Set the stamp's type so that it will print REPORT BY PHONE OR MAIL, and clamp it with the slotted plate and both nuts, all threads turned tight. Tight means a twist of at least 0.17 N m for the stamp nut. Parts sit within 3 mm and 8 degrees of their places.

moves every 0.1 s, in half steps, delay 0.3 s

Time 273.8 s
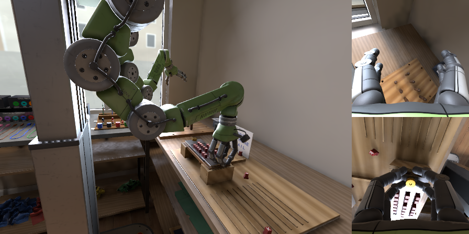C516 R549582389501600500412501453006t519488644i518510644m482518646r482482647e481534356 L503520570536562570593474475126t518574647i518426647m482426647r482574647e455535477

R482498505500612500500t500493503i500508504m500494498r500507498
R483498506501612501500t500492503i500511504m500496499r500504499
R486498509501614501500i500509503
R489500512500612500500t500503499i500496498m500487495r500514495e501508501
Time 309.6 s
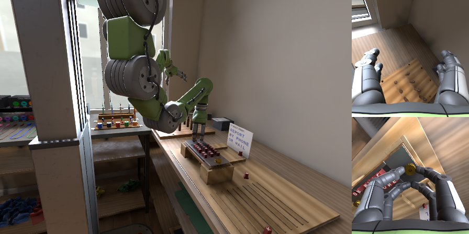C516 R533582440500600500523500597021t518481646i518518646m482507642r482494642e491538377 L503520570536562570593474475126t518574647i518426647m482426647r482574647e455535477

R492498514500390500500t500498500
R489498512501388499500m500508502r500491502
R488500510501388499500m500510503r500490503
R486500509500388500500m500509503r500491503
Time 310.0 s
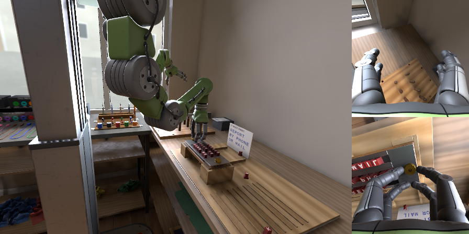C516 R533582442500600500473500596026t518479647i518521646m482509642r482491642e492536379 L503520570536562570593474475126t518574647i518426647m482426647r482574647e455535477

R483500503500388500500m500506502r500494502
R483498500500388500500
R483498498500388500500m500502501r500498501
R481498493500388500500
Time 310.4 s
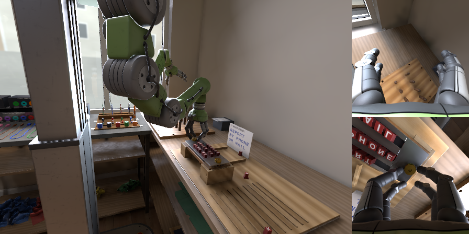C516 R531582445500600500411500545028t518478647i518522646m482518645r482482645e491534380 L503520570536562570593474475126t518574647i518426647m482426647r482574647e455535477

R481498491500388500500
R486498489500388500500
R488500486500388500500
R490500482501388499500
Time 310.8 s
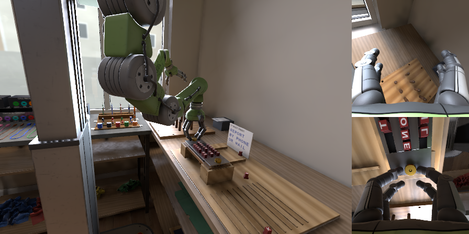C516 R527582445500600500407500464028t518478647i518522646m482521646r482479646e489532378 L503520570536562570593474475126t518574647i518426647m482426647r482574647e455535477

R493498482500388500500
R497498480500388500500
R501500482500388500500
R504500482500396500500
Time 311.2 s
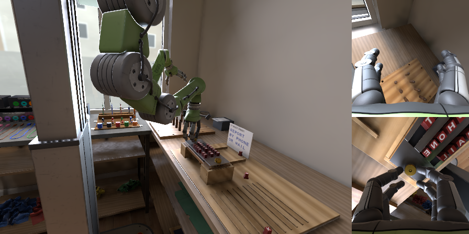C516 R524582442500600500464500407028t518478647i518522646m482522647r482478647e487530375 L503520570536562570593474475126t518574647i518426647m482426647r482574647e455535477

R503498489500434500500
hold
hold
hold
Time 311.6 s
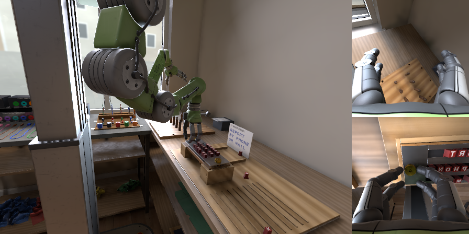C516 R525582439500600500542500409028t518478647i518522646m482522647r482478647e486528372 L503520570536562570593474475126t518574647i518426647m482426647r482574647e455535477

Rt500505500i500496500m500495500r500505500
R500498497500502500500
Rt500505500i500496500m500495500r500505500
R499498499500504500500t500503499i500497499m500496499r500504499
R497500500500516500500t500510496i500487495m500488495r500512495
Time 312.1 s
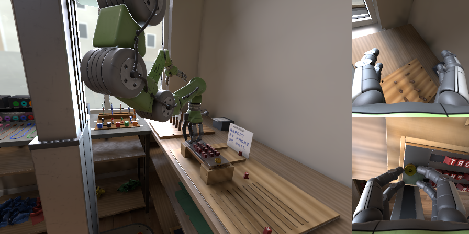C516 R525582438500600500552500414028t518478647i518522646m482521647r482478647e486528372 L503520570536562570593474475126t518574647i518426647m482426647r482574647e455535477

R496500502500534500500t500516493i500477490m500479490r500521490
R496498507501568499500t500518492i500475489m500479490r500521490
R496498513501596499500t500519492i500474489
R497498514501610501500t501517493i500477490m500489495r500511495
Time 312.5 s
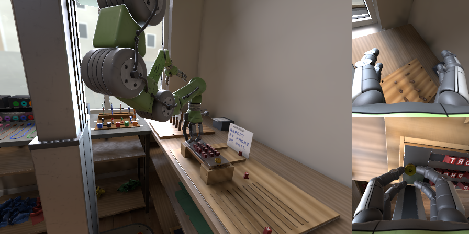C516 R525582439500600500547500412021t518482647i518519646m482513645r482487645e486528372 L503520570536562570593474475126t518574647i518426647m482426647r482574647e455535477

R500498514501614501500t501518492i500474489m500487494r500513494
R506498514500614500500
R507498513500612500500
R510498510500612500500
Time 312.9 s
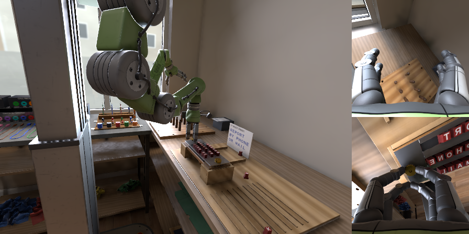C516 R524582441500600500485500401019t518483646i518518646m482506642r482494642e487530374 L503520570536562570593474475126t518574647i518426647m482426647r482574647e455535477

R513498507500614500500
R514498505500614500500
R516498501500612500500
R517498497501612499500
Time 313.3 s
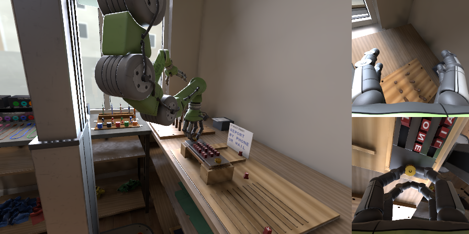C516 R526583444500600500417500445018t519483646i518517646m482505642r482495642e489532378 L503520570536562570593474475126t518574647i518426647m482426647r482574647e455535477

R517498494501614499500
R517498491500614500500
R514498488500614500500
R511498486500614500500
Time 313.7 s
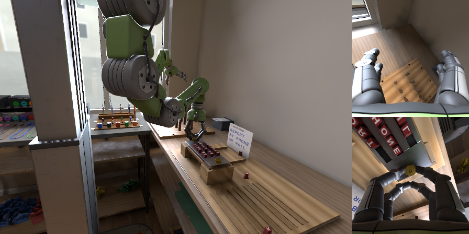C516 R530583445500600500403500525018t519483646i518518646m482505642r482495642e491534380 L503520570536562570593474475126t518574647i518426647m482426647r482574647e455535477

R508498483500612500500
R504498482500612500500t499518492i501475488
R501498482501606499500i501475488
R501498487501568499500i501475488
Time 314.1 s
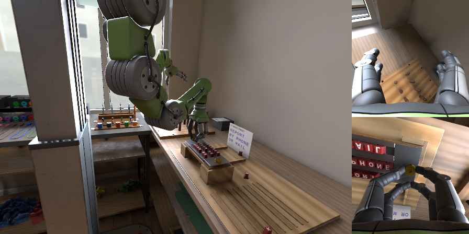C516 R532583443500600500455500589018t519483646i518517646m482505642r482495642e492537379 L503520570536562570593474475126t518574647i518426647m482426647r482574647e455535477

R501498493500524500500i501474488
Ri502475488
Ri502474488
Rt500514495i501480492m500490495r500510495
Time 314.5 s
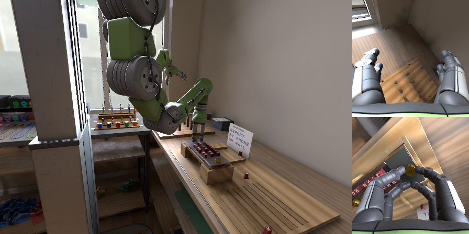C516 R533583440500600500523500597018t518483646i518517646m482505642r482495642e491539377 L503520570536562570593474475126t518574647i518426647m482426647r482574647e455535477

Rt500505499i500493498m500496499r500504499
R503498497500494500500t500499500i500501500m500501500r500499500
R503498500500478500500i500501500m500501500r500499500
R502500504500458500500t500499499i500501499m500502499r500498499
R500500508501428499500t500498500i500502500m500502500r500498500
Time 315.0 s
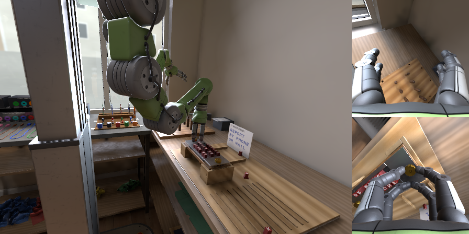C516 R533582440500600500524500597019t518483647i518518646m482506642r482494642e491539377 L503520570536562570593474475126t518574647i518426647m482426647r482574647e455535477

R496498513501402499500t500497500i500503500m500503500r500497500
R492498514499390499500
R490498513499388499500t500499500i500501500m500508502r500492502
R488498510500388500500m500509503r500491503
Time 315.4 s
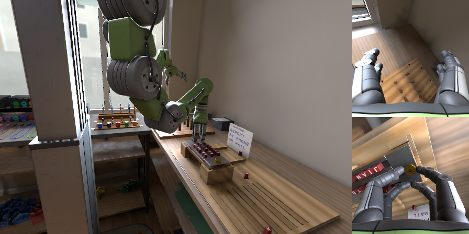C516 R533583441500600500493500600024t518480646i518520646m482508642r482492642e492538378 L503520570536562570593474475126t518574647i518426647m482426647r482574647e455535477

R485500507500388500500m500509503r500491503
R483500503500388500500m500506502r500494502
R482498502501388501500m500504501r500496501
R483498498500388500500
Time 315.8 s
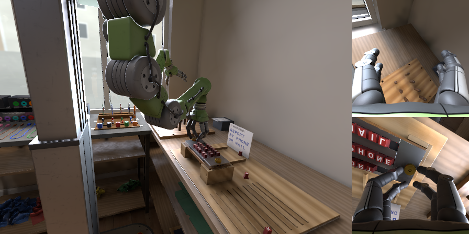C516 R532582444500600500422500563028t518478646i518522646m482515644r482485644e492536380 L503520570536562570593474475126t518574647i518426647m482426647r482574647e455535477

R481498493501388499500
R481498491501388499500
R484500488500388500500
R488500486500388500500
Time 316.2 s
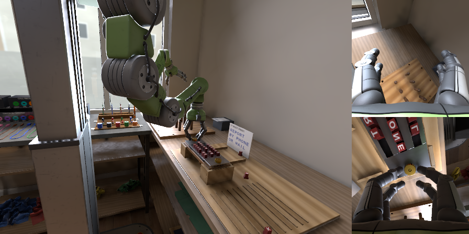C516 R528582445500600500401500485028t518478646i518522646m482521646r482479646e490534379 L503520570536562570593474475126t518574647i518426647m482426647r482574647e455535477

R491498483500388500500
R494498480500388500500
R497498480500388500500
R500500480500388500500
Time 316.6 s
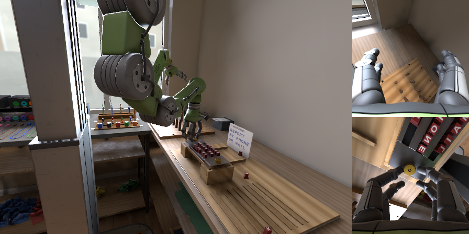C516 R525582443500600500445500417028t518478646i518522646m482521646r482479646e488532376 L503520570536562570593474475126t518574647i518426647m482426647r482574647e455535477

R502500483500396500500
R503500489500434500500
hold
hold
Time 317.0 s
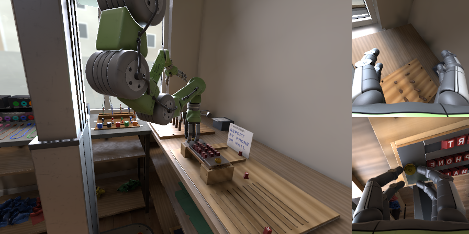C516 R524582440500600500525500403028t518478646i518522646m482521646r482479646e486530373 L503520570536562570593474475126t518574647i518426647m482426647r482574647e455535477

hold
Rt500505500i500495500m500496500r500504500
hold
Rt500505500
R500498497500504500500t500501500i500499500
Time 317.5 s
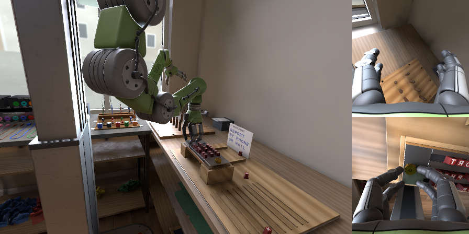C516 R525583438500600500552500414028t518478646i518522646m482521646r482479646e486529372 L503520570536562570593474475126t518574647i518426647m482426647r482574647e455535477

R497498500500518500500t500507497i500490496m500492497r500508497
R497500503500536500500t500514494i500480492m500482493r500518493
R496500507501566499500t500519492i500474488m500477489r500523489
R497498511501596499500m500484492r500516492
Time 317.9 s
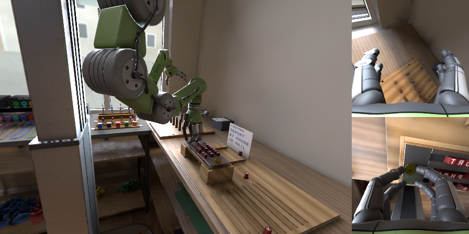C516 R525582438500600500550500414022t518481647i518519647m482518646r482482646e486529372 L503520570536562570593474475126t518574647i518426647m482426647r482574647e455535477

R499498516500610500500t500519492i500474488m500487494r500513494
R502498516500612500500
R506498514500614500500
R509498511500614500500
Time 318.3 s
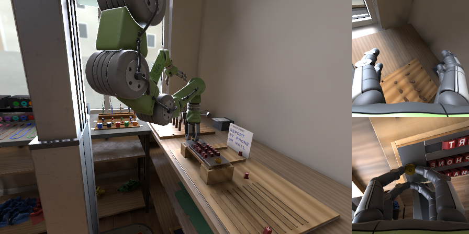C516 R524583440500600500506500400018t518483646i518517646m482506641r482494641e487531374 L503520570536562570593474475126t518574647i518426647m482426647r482574647e455535477

R512498508501614501500
R514498505500614500500
R514498503500612500500
R516498498500612500500
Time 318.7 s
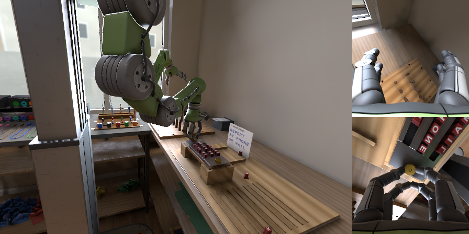C516 R525583444500600500430500429018t518483646i518517646m482505642r482495642e488533377 L503520570536562570593474475126t518574647i518426647m482426647r482574647e455535477

R515498495500614500500
R515498493500614500500
R514498488500614500500
R511498486500612500500
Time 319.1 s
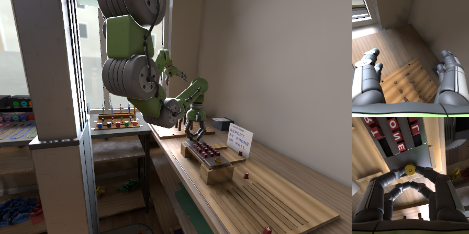C516 R528583445500600500400500494018t518483646i518517646m482505642r482495642e491535380 L503520570536562570593474475126t518574647i518426647m482426647r482574647e455535477

R510498484500612500500
R507498481500614500500
R502498480500614500500
R500496483500606500500
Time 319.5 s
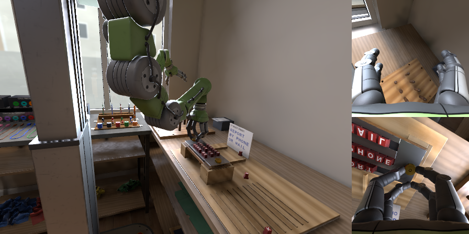C516 R532583444500600500437500577018t518483646i518517646m482505642r482495642e492537380 L503520570536562570593474475126t518574647i518426647m482426647r482574647e455535477

R497496489500566500500
R498498496500524500500
R499498499
hold
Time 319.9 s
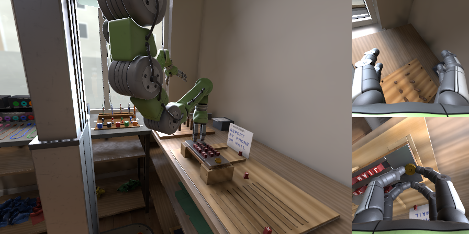C516 R533583440500600500513500599018t518483646i518517646m482505642r482495642e492540378 L503520570536562570593474475126t518574647i518426647m482426647r482574647e455535477

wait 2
Rt500510496i500486495m500493497r500507497
R499498499500496500500t500499500i500499500m500499500r500501500
R499498501500478500500i500501500m500501500r500499500
R499498504500458500500t500499500i500501500m500501500r500499500
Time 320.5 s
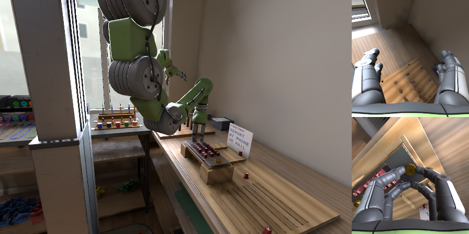C516 R533583440500600500524500597018t518483646i518517646m482505642r482495642e491540378 L503520570536562570593474475126t518574647i518426647m482426647r482574647e455535477

R500498508501428499500t500499500i500502500m500502500r500498500
R497498511501402499500t500498500i500502500m500502500r500498500
R493498513500390500500t500497500i500503500m500503500r500497500
R490500513500390500500t500498500m500505501r500495501
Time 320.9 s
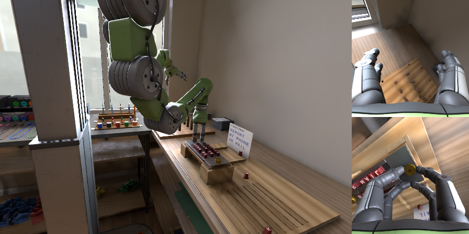C516 R533582440500600499508501600023t518481647i518519646m482507643r482493643e492539378 L503520570536562570593474475126t518574647i518426647m482426647r482574647e455535477

R488500510500390500500i500501500m500509502r500491502e499482504 Le501502501
R485498507500388500500m500509503r500491503
R485498505500386500500m500507502r500493502
R483500500500388500500m500505502r500495502
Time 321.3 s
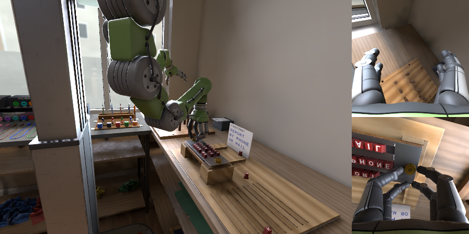C516 R532582444500600500437500577028t518478647i518522647m482510643r482490643e492537380 L503520570536562570593474475126t518574647i518426647m482426647r482574647e455535477

R480498498501388499500
R481498493500388500500m500502501r500498501
R484498490500388500500
R486498489500390500500m500501500r500499500
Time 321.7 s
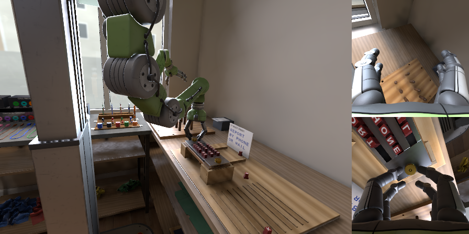C516 R529582445500600500400500505029t518478647i518522647m482519646r482481646e491534380 L503520570536562570593474475126t518574647i518426647m482426647r482574647e455535477

R487500485500390500500
R490500482500388500500
R493498482500388500500
R497498480500388500500
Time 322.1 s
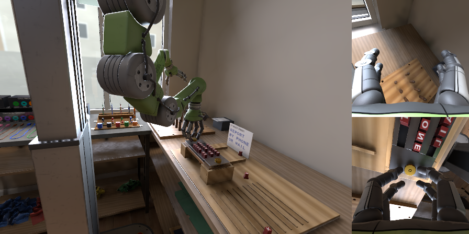C516 R526582444500600500422500437029t518478647i518522647m482521647r482479647e488533377 L503520570536562570593474475126t518574647i518426647m482426647r482574647e455535477

R501498482500388500500
R502500483500396500500
R503500489500434500500
R501500493500476500500
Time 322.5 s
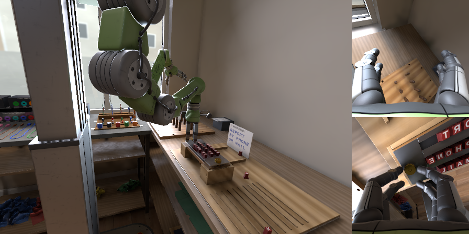C516 R524582440500600500504500400029t518478647i518522647m482522647r482478646e487531374 L503520570536562570593474475126t518574647i518426647m482426647r482574647e455535477

hold
hold
Rt500503500i500497500m500497500r500502500
R499498499t500505500i500495500m500495500r500505500
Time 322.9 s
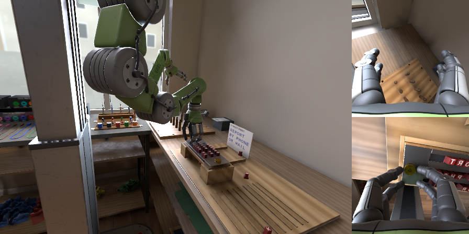C516 R525582438500600500552500414029t518478647i518522647m482522646r482478646e486529372 L503520570536562570593474475126t518574647i518426647m482426647r482574647e455535477

R499498499500502500500t500505500
R499498499500504500500t500501500i500495500m500495500r500505500
R499500499501516499500t500504498i500494498m500495498r500505498
R497500503501534499500t500512495i500484493m500486494r500513494
R495498509501568501500t500518492i500476489m500479490r500521490
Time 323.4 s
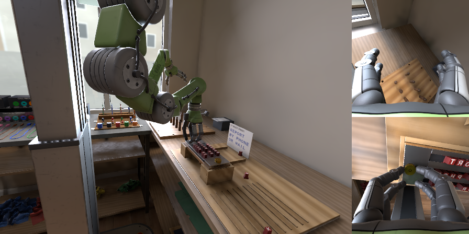C516 R525582438500600500551500414022t518481647i518519647m482517647r482482646e486529372 L503520570536562570593474475126t518574647i518426647m482426647r482574647e455535477

R496498513501598501500t500519492i500475489m500481491r500519491
R499498516500610500500t500519492i500475489
R502498516500612500500
R506498514500614500500i500474488
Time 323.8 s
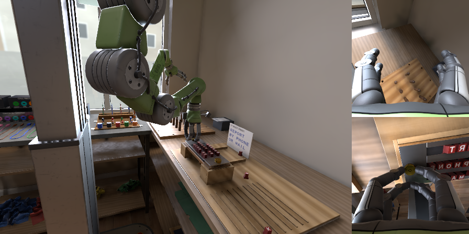C516 R524583440500600500516500401019t518482646i518517646m482505642r482494642e486530373 L503520570536562570593474475126t518574647i518426647m482426647r482574647e455535477

R509498511500614500500
R512498508500614500500
R513498507500612500500
R516498504500612500500
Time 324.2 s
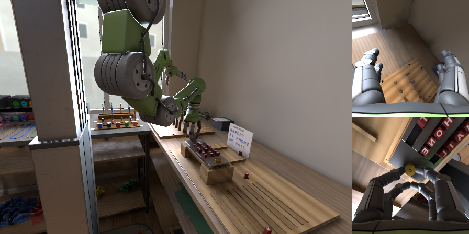C516 R525583444500600500437500422018t518483646i518517646m482505642r482494642e488532376 L503520570536562570593474475126t518574647i518426647m482426647r482574647e455535477

R517498500501612499500
R515496495501614499500
R515498493500614500500
R515498490500614500500
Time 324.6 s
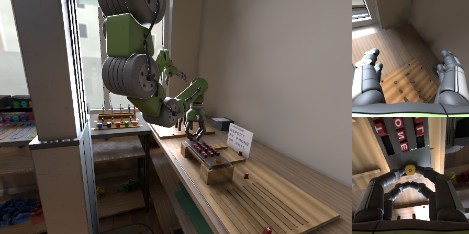C516 R528583445500600500401500484018t518483646i518517646m482505642r482494642e490534379 L503520570536562570593474475126t518574647i518426647m482426647r482574647e455535477

R512496487500612500500
R510498484500612500500
R507498481500612500500
R502496480500612500500
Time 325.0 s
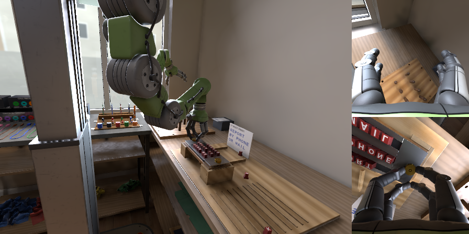C516 R532583444500600500429500571018t518483646i518517646m482505642r482494642e492536380 L503520570536562570593474475126t518574647i518426647m482426647r482574647e455535477

R498498482500606500500
R498498487500568500500
hold
hold
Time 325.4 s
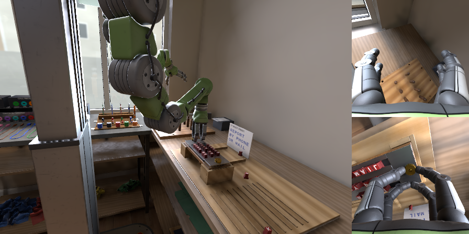C516 R533583441500600500504500600018t518483646i518517646m482505642r482494642e492539378 L503520570536562570593474475126t518574647i518426647m482426647r482574647e455535477

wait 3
R500496497
hold
hold
Rt500509497i500486495m500493497r500507497
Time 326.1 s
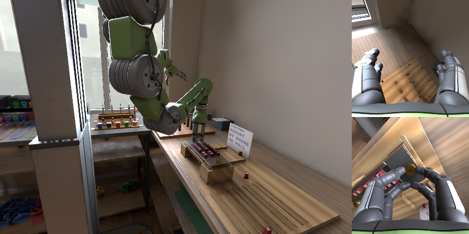C516 R533583440500600500524500597018t518483646i518517646m482505642r482494642e491539377 L503520570536562570593474475126t518574647i518426647m482426647r482574647e455535477

R499496499500496500500t499500500i500499500m500499500r500501500
R499496501500480500500t500499500i500501500m500501500r500499500
R500498503500458500500t500499500i500501500m500501500r500499500
R499498507500428500500t500499499i500502499m500502499r500498499
R496498513500402500500t500498500i500502500m500502500r500498500
R492500514500390500500t500498500m500502500r500498500
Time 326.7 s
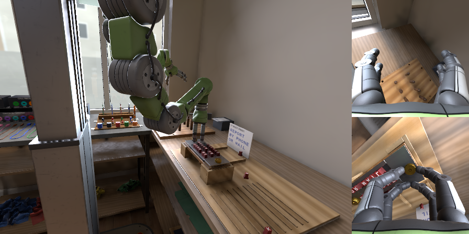C516 R533582440500600500514500599023t518481647i518519647m482507642r482493642e491539378 L503520570536562570593474475126t518574647i518426647m482426647r482574647e455535477

R490500513500388500500t500499500i500501500m500506502r500494502
R488498510500388500500m500509503r500491503
R485498507500388500500t501500500m500510503r500491503
R483500503500388500500t501499500m500508502r500493502
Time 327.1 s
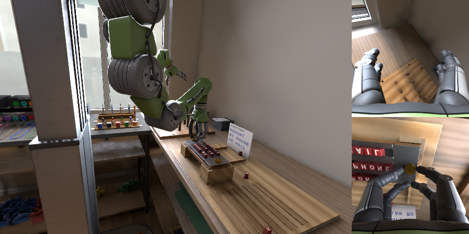C516 R532582443500600500445501583026t518479646i518521647m482509642r482491642e492537379 L503520570536562570593474475126t518574647i518426647m482426647r482574647e455535477

R482500502500388500500m500505502r500495502
R482498499501388501500m500503501
R483498495500388500500r500498501
R484498490500388500500
